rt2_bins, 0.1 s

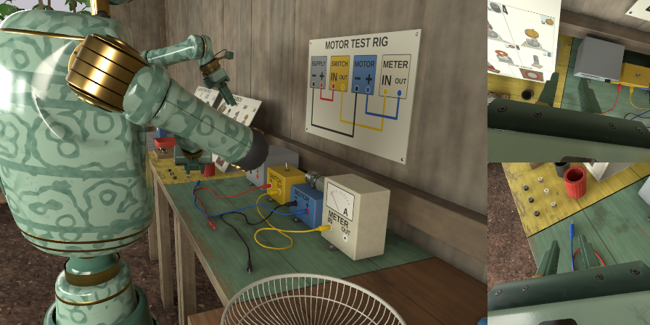R 321 248 68, 20 68 -70, 96 -28 0, 34. L 480 353 273, 51 -1 -86, -2 -100 0, 34. Base. Camera 44 -893 406, 35 90 -26, 93 -36 0

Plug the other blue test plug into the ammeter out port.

0 130 132 124 128 128 127 176 128 128 128 128 128 128 175 128 128 128
